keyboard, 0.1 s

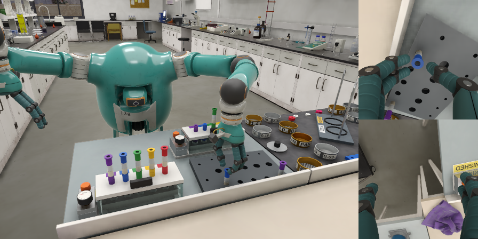R -455 290 603, 0 100 -1, 99 0 15, 126, tips 0 -75 146, 12 74 147, -12 74 147. L 152 437 621, 2 100 -4, -58 4 82, 25, tips 0 22 146, 12 -21 147, -12 -20 147. Camera 527, 0 41 91, 100 -1 0

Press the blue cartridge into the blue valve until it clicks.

L> f4
